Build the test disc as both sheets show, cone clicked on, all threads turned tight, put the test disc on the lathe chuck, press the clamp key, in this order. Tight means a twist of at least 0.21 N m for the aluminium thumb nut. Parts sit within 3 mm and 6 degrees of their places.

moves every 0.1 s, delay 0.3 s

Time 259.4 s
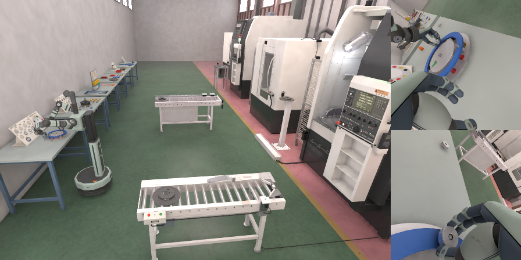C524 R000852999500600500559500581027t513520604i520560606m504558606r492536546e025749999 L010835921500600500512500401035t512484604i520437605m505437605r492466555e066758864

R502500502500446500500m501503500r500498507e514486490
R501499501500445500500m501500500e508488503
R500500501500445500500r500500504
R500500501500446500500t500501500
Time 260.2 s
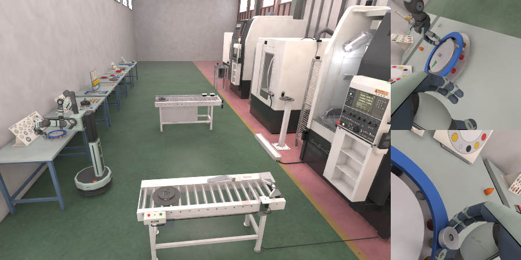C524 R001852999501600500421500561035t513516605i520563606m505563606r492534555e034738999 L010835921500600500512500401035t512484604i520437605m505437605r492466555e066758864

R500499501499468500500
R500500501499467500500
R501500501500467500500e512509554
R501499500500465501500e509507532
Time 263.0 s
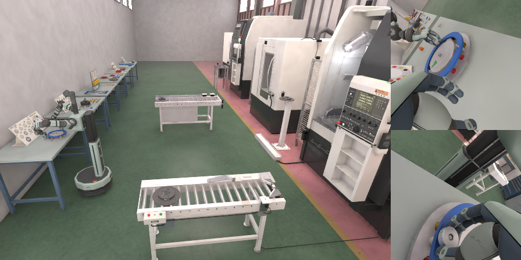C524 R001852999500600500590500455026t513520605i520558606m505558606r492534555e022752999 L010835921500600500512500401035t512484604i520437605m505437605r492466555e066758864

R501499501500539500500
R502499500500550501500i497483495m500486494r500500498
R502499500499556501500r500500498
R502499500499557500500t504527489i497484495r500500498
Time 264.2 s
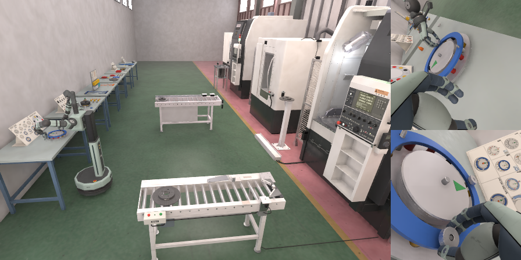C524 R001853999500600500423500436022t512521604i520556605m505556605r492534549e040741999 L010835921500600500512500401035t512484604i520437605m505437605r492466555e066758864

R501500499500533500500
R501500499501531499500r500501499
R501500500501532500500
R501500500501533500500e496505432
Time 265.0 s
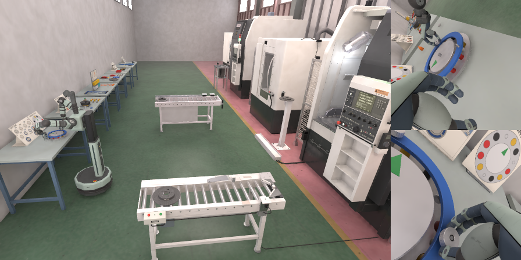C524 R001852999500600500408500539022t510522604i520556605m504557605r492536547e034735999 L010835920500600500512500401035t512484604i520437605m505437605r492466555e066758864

R502500501500534500500e495508497
R502500501500529500500e492507506
R502499501500524500500t511528489i497484495m500485494
R503499501500520500500
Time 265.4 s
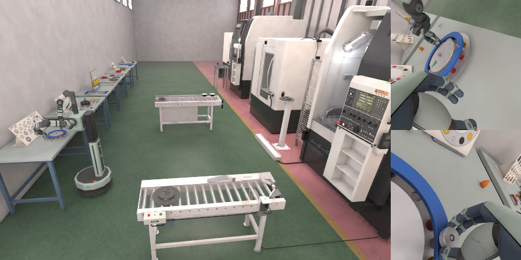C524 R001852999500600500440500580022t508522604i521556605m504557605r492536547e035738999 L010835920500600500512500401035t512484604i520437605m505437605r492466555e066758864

R503500501500516500500
R502500500500510500500t513528489
R501500500500505499500
R501500500500499499500
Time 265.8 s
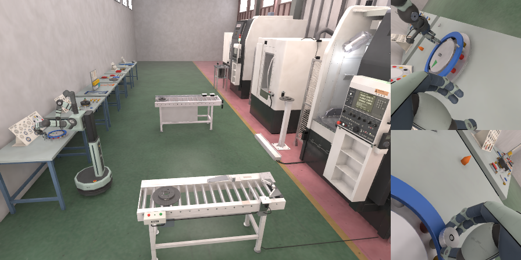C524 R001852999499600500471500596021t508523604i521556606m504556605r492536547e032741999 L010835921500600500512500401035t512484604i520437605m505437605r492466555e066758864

R501500501499493500500t514526489i496484494m501487494
R501500501499488500500
R501499500500486500500
R501499500500490500500t513528489i497483494
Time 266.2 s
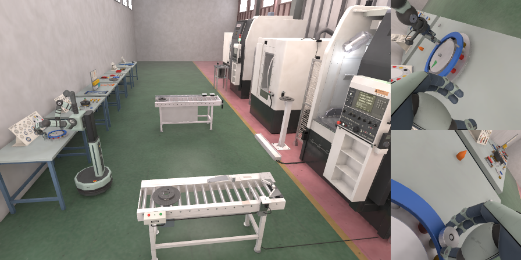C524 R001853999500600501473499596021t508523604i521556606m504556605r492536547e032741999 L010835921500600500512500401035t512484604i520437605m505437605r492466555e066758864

hold
Rt510528489i497481493
hold
Rt508524491i497483495m500490496
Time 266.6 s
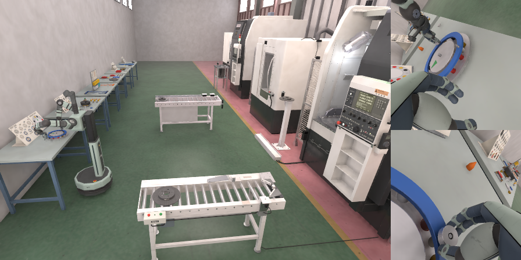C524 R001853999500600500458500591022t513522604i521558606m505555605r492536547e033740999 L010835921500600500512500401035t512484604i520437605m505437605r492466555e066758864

R499500500t503510497i498493498m500496498
Rt500499500i500501500m500501500
hold
Ri500501500
Rt501500500i500501500m500501500
Rt501498500i500502500m500502500
R500496500t501494500i499505500m500505500r500499502
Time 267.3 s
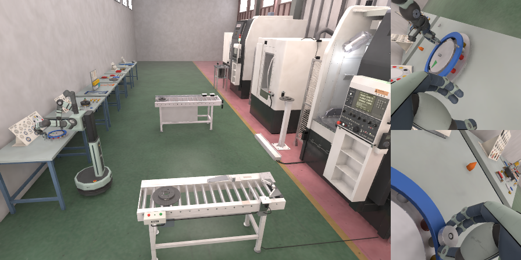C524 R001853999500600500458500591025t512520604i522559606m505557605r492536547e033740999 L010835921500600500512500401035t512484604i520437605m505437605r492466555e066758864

R501490501t501494500i499504500m500506500r500499504
R502481504500493500500t500496500r500499504
R503474508500484500500t500499500i499500500m500501500r500499505
R504475524500476500500r500499505
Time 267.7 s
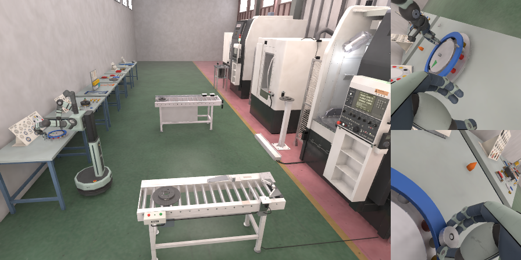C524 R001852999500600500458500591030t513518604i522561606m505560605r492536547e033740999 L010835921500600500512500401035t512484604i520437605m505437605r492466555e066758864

R506482542499470500500
R507491548499470500500
R507497546500473500500
R507500543500476500500
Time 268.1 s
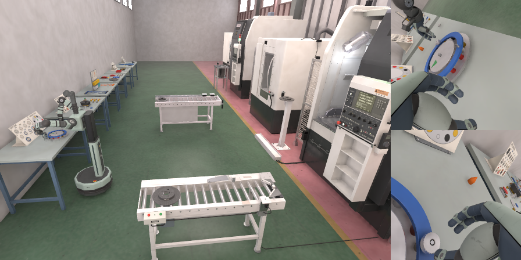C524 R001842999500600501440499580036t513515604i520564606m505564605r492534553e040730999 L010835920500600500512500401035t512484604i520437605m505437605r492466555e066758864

R508500540500476500500e538507580
R508500540500476500500e541508562
R508500542500475500500e536508542
R508500548501471500500e525509528
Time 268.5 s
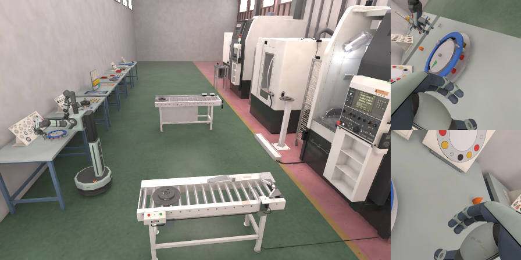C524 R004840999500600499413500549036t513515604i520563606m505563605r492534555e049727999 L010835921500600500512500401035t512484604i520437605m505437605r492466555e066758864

R508500555501467500500e509511518
R508500560500466501500e491515514
R509499561500466501500e479524516
R510499559500466501500e478533522
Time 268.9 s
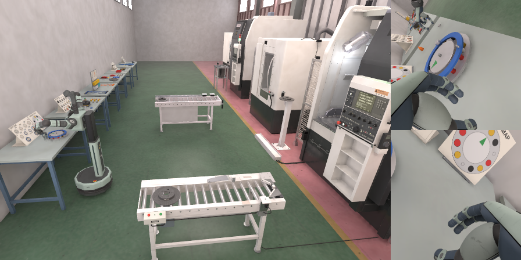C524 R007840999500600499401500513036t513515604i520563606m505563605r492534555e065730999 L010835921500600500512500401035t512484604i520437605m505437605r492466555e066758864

R510500556500467500500e491542532
R509503548500467500500
R507507539500468501500
R505510526500472501500
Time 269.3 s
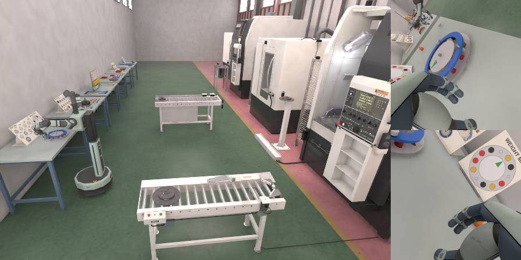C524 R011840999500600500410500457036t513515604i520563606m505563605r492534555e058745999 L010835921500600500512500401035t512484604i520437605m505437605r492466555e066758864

R503513512501478500500
R501509503501487500500
hold
hold
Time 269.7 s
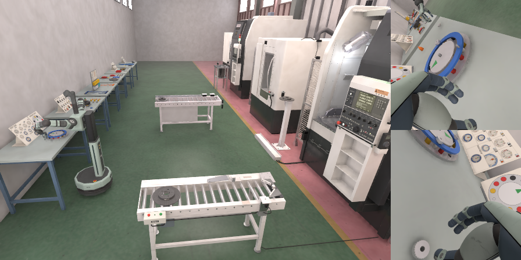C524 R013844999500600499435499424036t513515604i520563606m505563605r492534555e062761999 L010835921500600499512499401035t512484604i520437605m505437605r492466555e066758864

hold
hold
hold
hold
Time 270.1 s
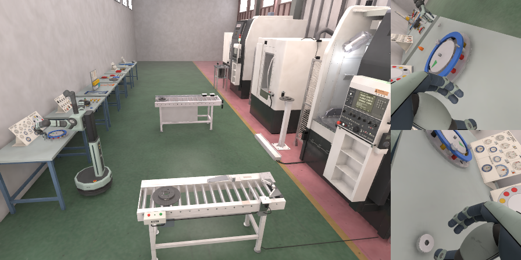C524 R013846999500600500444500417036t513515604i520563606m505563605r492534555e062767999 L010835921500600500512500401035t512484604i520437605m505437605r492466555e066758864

R501498497
hold
hold
hold
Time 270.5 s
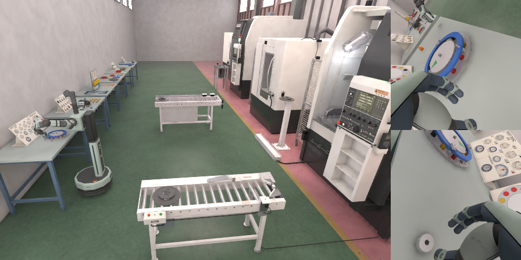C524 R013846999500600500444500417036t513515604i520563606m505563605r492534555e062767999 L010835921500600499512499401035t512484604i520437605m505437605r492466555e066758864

R501508499t499499500i500501499m500501500
R501518499500499500500t499497500i500503499m500503500
R500524499i500503500
R500525499
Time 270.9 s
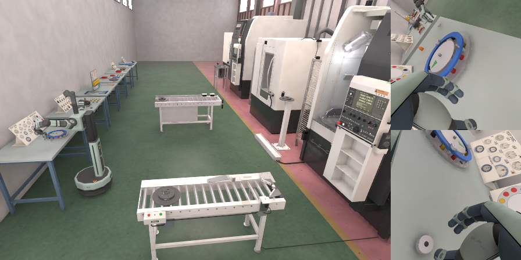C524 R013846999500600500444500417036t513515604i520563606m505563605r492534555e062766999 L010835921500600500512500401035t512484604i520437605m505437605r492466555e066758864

R501523499
R501518499
R502512499
R501507499
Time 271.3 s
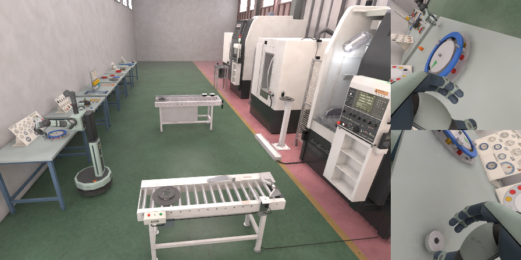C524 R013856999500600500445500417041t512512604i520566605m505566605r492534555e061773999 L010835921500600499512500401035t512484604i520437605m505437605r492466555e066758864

R501504499
hold
hold
hold
